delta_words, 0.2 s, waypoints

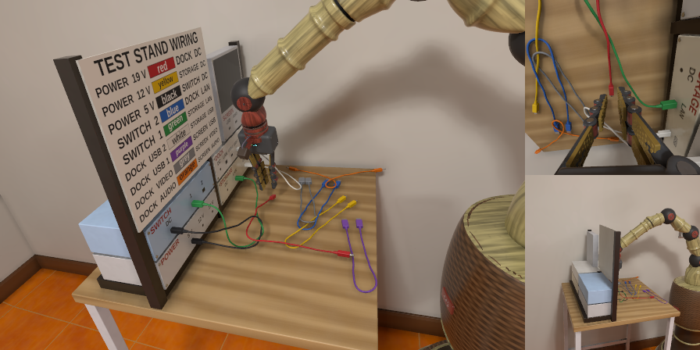R -33 476 828, 8 98 20, -92 -1 40, 19. Base. Camera 549, -5 48 88, 99 10 0

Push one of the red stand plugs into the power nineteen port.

R down 21 cw 7 B501500500
